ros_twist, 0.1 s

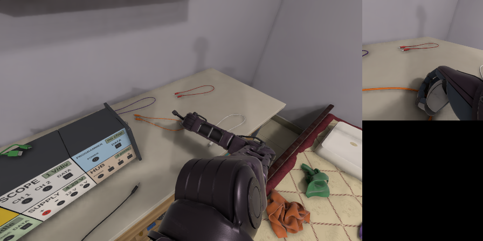R 314 -591 798, 54 -9 -84, -16 -99 0, 0, tips 15 32 90, 17 42 91, 6 37 58, -8 35 51, -18 34 46. Base. Head -65 44. Camera 84 -77 1368, 30 -64 -70, -91 -42 0

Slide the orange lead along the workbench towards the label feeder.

twist: {linear: {x: -0.027, y: -0.034, z: 0.000}, angular: {x: 0.01, y: -0.01, z: -0.09}}
gripper: {position: 0.000}
thumb: {thumb_x: 0.000, thumb_y: 0.000, thumb_z: 0.000}
index: {index_x: 0.000, index_y: 0.000, index_z: 0.000}
middle: {middle_x: 0.000, middle_y: 0.000, middle_z: 0.000}
ring: {ring_x: 0.000, ring_y: 0.000, ring_z: 0.000}
little: {little_x: 0.000, little_y: 0.000, little_z: 0.000}
cmd_vel: {linear: {x: 0.000, y: 0.000}, angular: {z: 0.00}}
head: {pan: 0.00, tilt: 0.00}
